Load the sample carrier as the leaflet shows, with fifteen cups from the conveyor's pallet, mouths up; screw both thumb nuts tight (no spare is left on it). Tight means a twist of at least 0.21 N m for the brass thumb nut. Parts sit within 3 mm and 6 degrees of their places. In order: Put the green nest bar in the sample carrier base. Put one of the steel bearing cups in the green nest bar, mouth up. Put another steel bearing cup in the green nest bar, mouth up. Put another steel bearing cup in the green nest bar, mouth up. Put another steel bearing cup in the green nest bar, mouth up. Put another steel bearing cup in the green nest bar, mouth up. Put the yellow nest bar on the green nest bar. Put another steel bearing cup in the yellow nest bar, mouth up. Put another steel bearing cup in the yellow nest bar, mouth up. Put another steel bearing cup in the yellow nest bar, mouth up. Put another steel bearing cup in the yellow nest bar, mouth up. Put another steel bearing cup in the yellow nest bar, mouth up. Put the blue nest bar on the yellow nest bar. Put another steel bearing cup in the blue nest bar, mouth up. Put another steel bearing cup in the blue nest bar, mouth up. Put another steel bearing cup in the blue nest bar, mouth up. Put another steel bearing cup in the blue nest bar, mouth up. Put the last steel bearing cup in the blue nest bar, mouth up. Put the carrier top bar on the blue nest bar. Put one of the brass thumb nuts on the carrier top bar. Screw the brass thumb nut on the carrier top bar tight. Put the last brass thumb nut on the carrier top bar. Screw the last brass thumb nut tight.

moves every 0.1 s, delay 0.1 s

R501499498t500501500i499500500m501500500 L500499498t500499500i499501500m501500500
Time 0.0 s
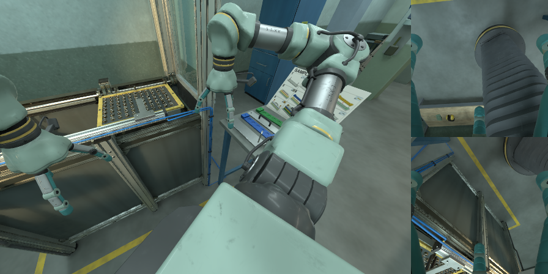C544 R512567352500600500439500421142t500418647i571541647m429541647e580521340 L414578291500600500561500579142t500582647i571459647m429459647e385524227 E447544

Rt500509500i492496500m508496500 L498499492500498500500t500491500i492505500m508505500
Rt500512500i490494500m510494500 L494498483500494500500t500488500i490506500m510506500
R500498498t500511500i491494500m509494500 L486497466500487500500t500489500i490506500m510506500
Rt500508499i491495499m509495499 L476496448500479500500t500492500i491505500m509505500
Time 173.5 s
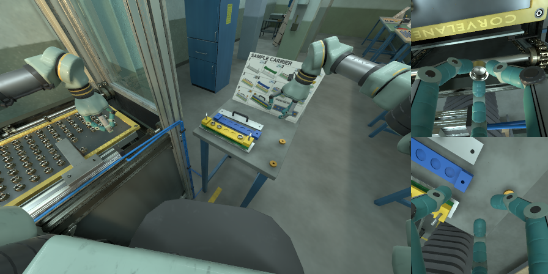C547 R582589370488599508579514440049t500453647i521512646m479513646e606535296 L403591347499600501529499596020t500518646i516491647m485490646e368537285 E508547

L580486455499515500500e514491519
L580491454499515500500e520491526
L581495453499516499500e526490532
L581498454499517499500e534491539
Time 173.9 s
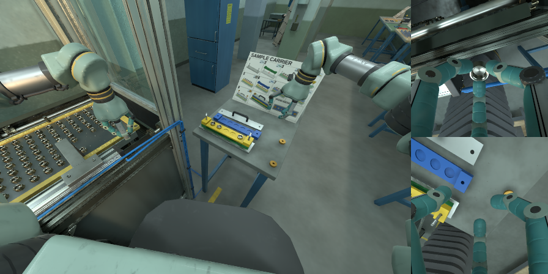C547 R582589370488599508579514440049t500453647i521512646m479513646e606535296 L428587333499600501544500590020t500518646i516491647m485491646e372534289 E508547

L582499456499517499500
L583500461499517499500
L586501475499518499500
L588502491499519499500
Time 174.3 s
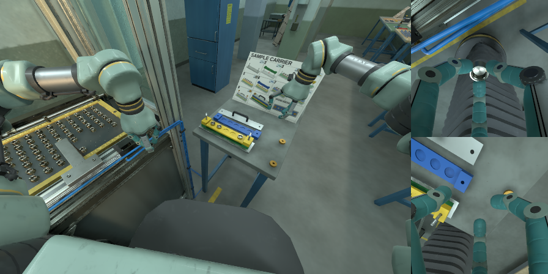C547 R582589370488599508579514440049t500453647i521512646m479513646e606535296 L454587321499600501560500580020t500518646i516491647m485491646e384530302 E508547

L588504511499518499500
L585506527499518499500
L582507537500517499500
L579507543500516499500
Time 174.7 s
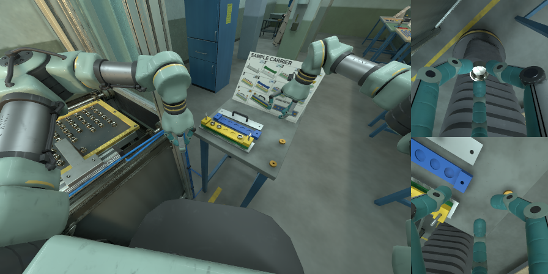C547 R582589370488599508579514440049t500453647i521512646m479513646e605535296 L482588324499600500575501566020t500518646i516491647m485491646e409529319 E508547

L577508547501515499500
L574509552501514499500
L570510556501513500500
L566511558501511500500
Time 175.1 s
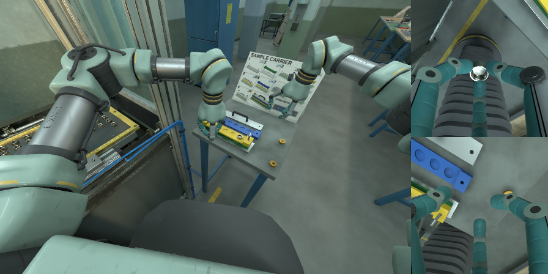C547 R582589369488599508579514440049t500453647i521512646m479513646e605535295 L507591340499600499585501552020t500518646i516491647m485491646e435529326 E508547

L558513554501510499500
L549515548501508499500
L540518541501507499500
L529525531
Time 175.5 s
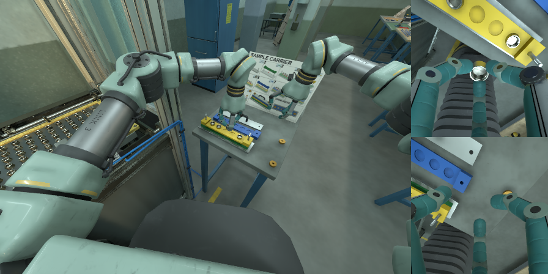C547 R582589369488599508579514440049t500453647i521512646m479513646e605535295 L526596357499600499590502543020t500518646i516491647m485491646e460532326 E508547

L518531521502503499500
L508528511
L502519505
L499509501t500497499i495503497m503502499
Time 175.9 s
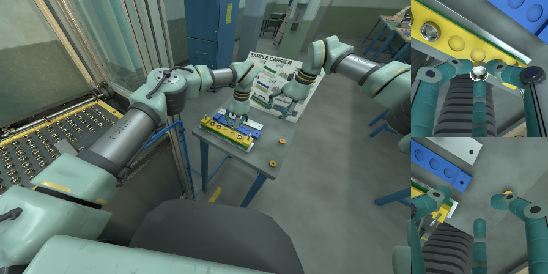C547 R581589369488599508579514440049t500453647i521512646m479513646e605534295 L533605364499600500592501540020t500518646i516491647m485491646e474539323 E508547

hold
hold
hold
hold
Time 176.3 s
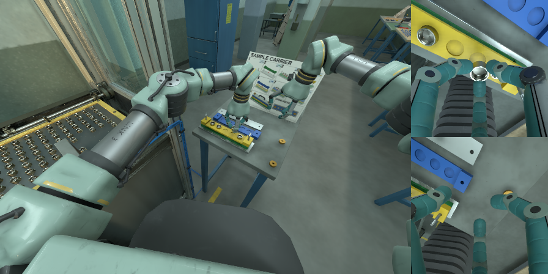C547 R581589369488599508579514440049t500453647i521512646m479513646e605534295 L533607364500600500592500540020t500518646i516491646m484491646e475541323 E508547

hold
L497499498
L496499498m505502498
L495499498t500496498i495503498
hold
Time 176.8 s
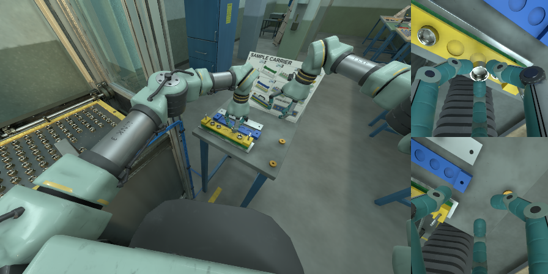C547 R581589369488599508579514440049t500453647i521512646m479513646e605534295 L532607364500600500592500540020t500518646i516491646m484491646e474541323 E508547

Lm505503498
Li494503498
Lt500496499i494504497
hold
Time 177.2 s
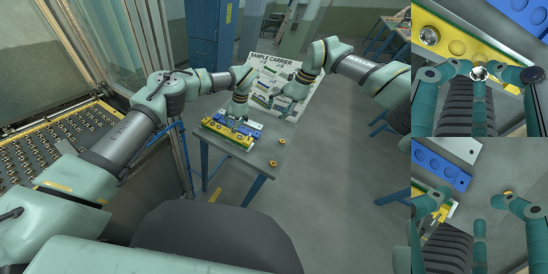C547 R581589369488599508579514440049t500453647i521512646m479513646e605534295 L532607364500600500592500540020t500518646i516491646m484491646e474541324 E508547

L498500498
L498504498
L498509497
L498514497
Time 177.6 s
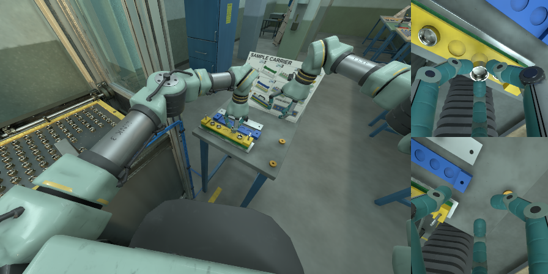C547 R581589369488599508579514440049t500453647i521512646m479513646e605535295 L532608364500600500592500540020t500518647i516491646m484491646e474542324 E508547

L498517497
L499516498t500495498
L499512498
L499507498m506503498
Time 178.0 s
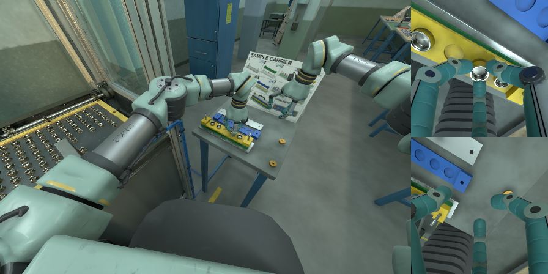C547 R581589369488599508579514440049t500453647i521512646m479513646e605534295 L532614364499600500592500540020t500518646i516491646m484491646e474545324 E508547

Li494504497
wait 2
L498500498i494503497
Lt500498499i497502499m502502499
Lt500501500i501500500m499500500
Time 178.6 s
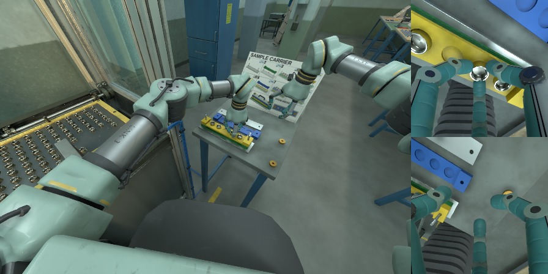C547 R581589369488599508579514440049t500453647i521512646m479513646e605535296 L532615364500600501592500540020t500518646i516491646m484491646e474546324 E508547

Lt500502500i501499500m498499500
Lt500503500i502499500m497498500
Lt500504500i503498500m496498500
Lt500504500i503498500
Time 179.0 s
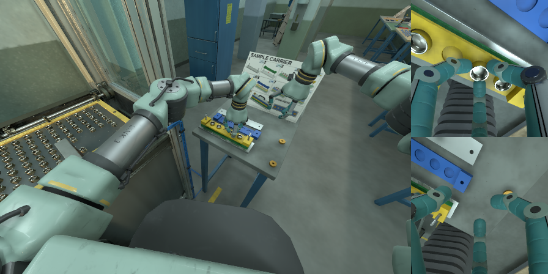C547 R581589369488599508579514440049t500453647i521512646m479513646e605535296 L532615364500600501592500540023t500519646i517491646m483490646e474546324 E508547

Lt500504500i503498500m497498500
Li503498500m497498501
L498493498t500503501
L498484498i502499500
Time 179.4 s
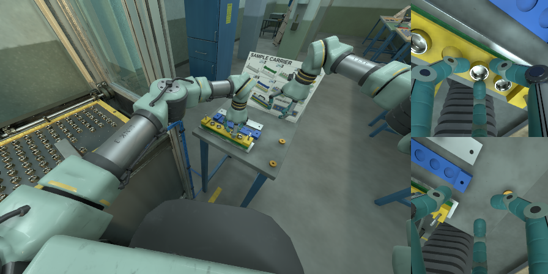C547 R581589369488599508579514440049t500453647i521512646m479513646e605535295 L532615364500600500592500540030t500523646i520489646m481489646e474546324 E508547

L494467495500499500500t500501500i500500501
L488449488500497500500t500499500i499500500
L477445478500495500500
L465453467500493500500i499500500
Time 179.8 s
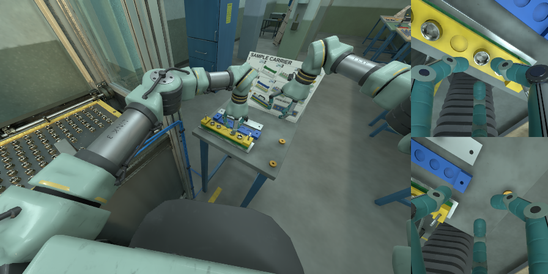C547 R581589369488599508579514440049t500453647i521512646m479513646e605534295 L530604362500600501591500541032t500524646i521488646m479488647e471540324 E508547

L455466458500491500500e439477507
L446476450499489500500e431485505
L439482444499487500500e426490501
L434485442499486500500e425494497
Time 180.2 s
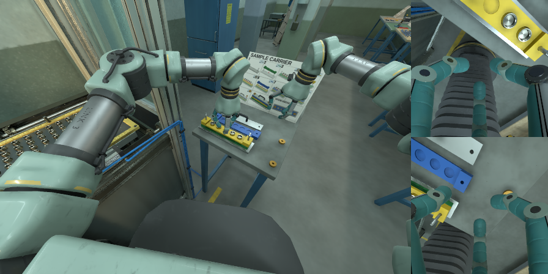C547 R581589369488599508579514440049t500453647i521512646m479513646e605535295 L516594349500600501587500550032t500524646i521488646m479488647e452531327 E508547

L430487443499486500500
L426489446499486500500
L424491450499486501500
L422492453499486501500
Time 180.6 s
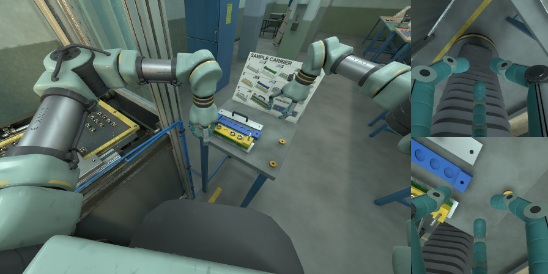C547 R582590369488599508579514440049t500453647i521512646m479513646e605535295 L494590332500600501578499563032t500524646i520488646m479488647e427529325 E508547

L421492457499486501500
L418493466499485500500
L416495479499485500500
L415497499499485500500
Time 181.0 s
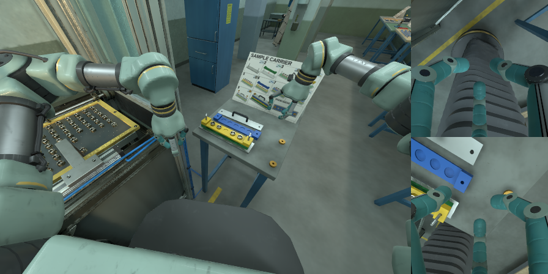C547 R582590369488599508579514440049t500453647i521512646m479513646e605535296 L469588319500600501567499574032t500524646i520488646m479488647e402529315 E508547

L416498517499485501500
L418499530499486501500
L421499537500486501500
L421500540500486501500
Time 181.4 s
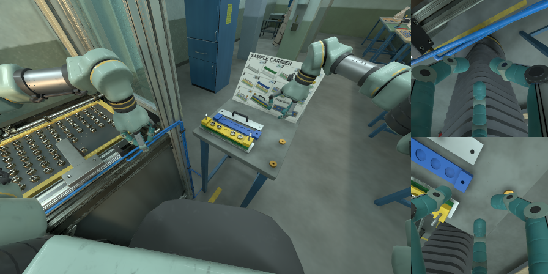C547 R582589370488599508579514440049t500453647i521512646m479513646e606535296 L442587325500600500554500584032t500524646i520488646m479488647e380532299 E508547

L421501542500486501500
L421505541500486501500
L422509541500487501500
L422516540501487501500
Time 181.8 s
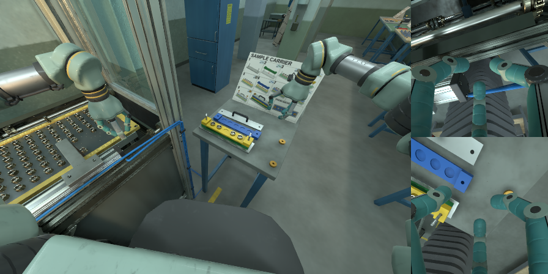C547 R582589370488599508579514440049t500453647i521512646m479513646e606535296 L417588339501600499540500592032t500524646i520488646m479488647e370535287 E508547

L423521539501487501500
L424526538501487501500
L424529537501487501500
L424530532501488501500
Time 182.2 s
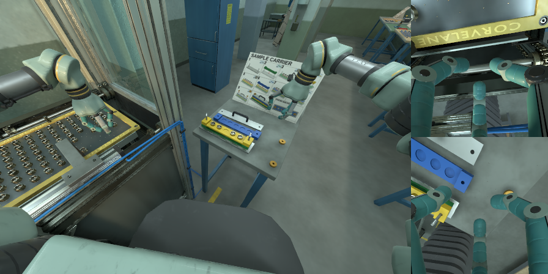C547 R582589370488599508579514440049t500453647i521512646m479513646e606535296 L392595351501600499526501597032t500524646i520488646m479488647e368538284 E508547

L423529523501489501500
L423525502501491501500
L426520479501493501500
L432514458
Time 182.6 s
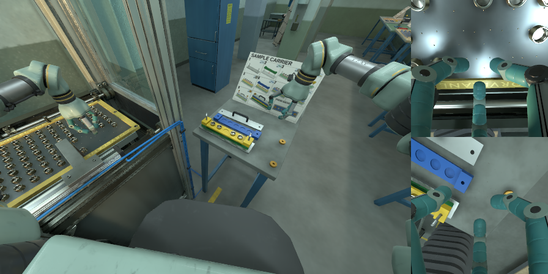C547 R582590369488599508579514440049t500453647i521512646m479513646e606535295 L367605357501600499514501599032t500524646i520488646m479488647e369542287 E508547

L441509447
L455505451
L468503462500500501500
L483501478
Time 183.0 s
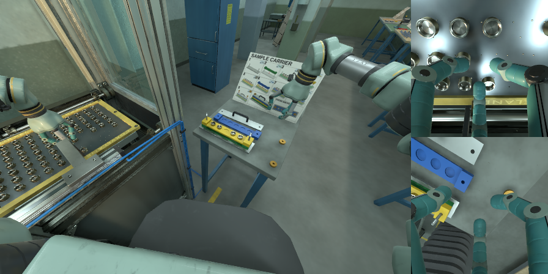C547 R582589370488599508579514440049t500453647i521512646m479513646e606535296 L349609343501600500512500599032t500524646i520488646m479488647e362545274 E508547

hold
hold
L500498498
hold
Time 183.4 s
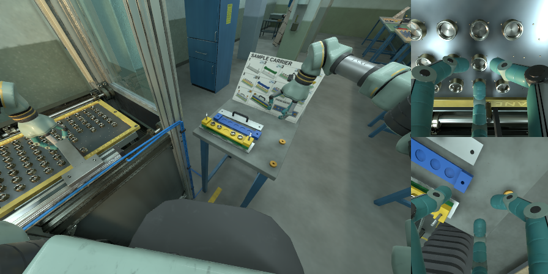C547 R582590370488599508579514440049t500453647i521512646m479513646e606535296 L346609339500600500512500599032t500524646i520488646m479488647e360546270 E508547

hold
hold
hold
L503497499
L504497499
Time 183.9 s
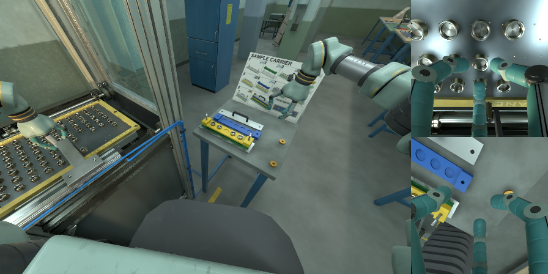C547 R582589370488599508579514440049t500453647i521512646m479513646e606535296 L345609339500600500512500599032t500524646i520488646m479488647e360546270 E508547

hold
hold
hold
hold
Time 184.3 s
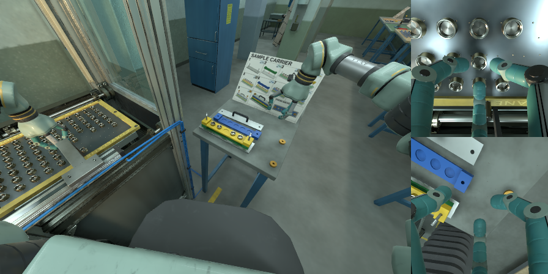C547 R582589370488599508579514440049t500453647i521512646m479513646e606535296 L346609339500600500512500599032t500524646i520488646m479488647e360546269 E508547

L502502498
L502506498
L502512498
L501515498
L501515498
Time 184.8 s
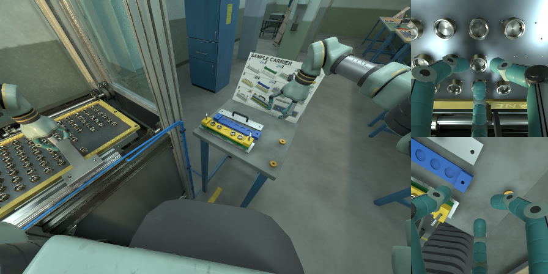C547 R582589370488599508579514440049t500453647i521512646m479513646e606535296 L346611339500600500512500599032t500524646i520488646m479488647e360547269 E508547

L501512498
L501507498
hold
hold
